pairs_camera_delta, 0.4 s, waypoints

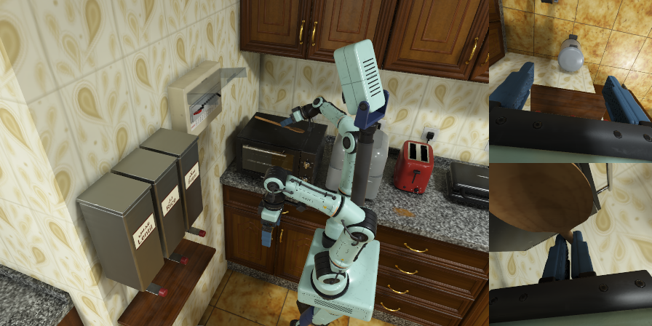R 204 -204 1796, -72 32 62, -56 25 -79, 10. L 90 232 1173, -1 81 58, -37 54 -76, 94. Camera 2135, 1 -82 -58

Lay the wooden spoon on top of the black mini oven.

R: position x=+25 y=+24 z=+81 rotation rx=+14.1 ry=+6.3 rz=-8.1 grip=-10 | L: position x=+0 y=+0 z=+0
